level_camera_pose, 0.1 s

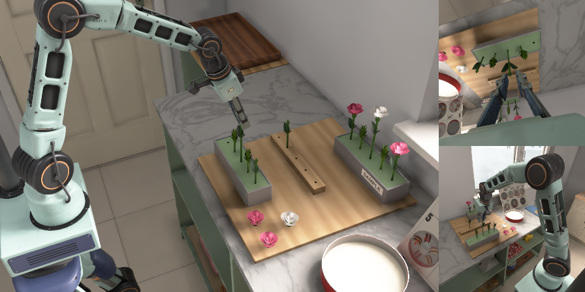R 17 808 1091, 30 95 13, -37 -1 93, 22. Base. Camera 1042, -4 64 77, 100 6 0
R504702523530595513463499593022 B500500500

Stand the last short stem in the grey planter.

R510699526530595513463499593036
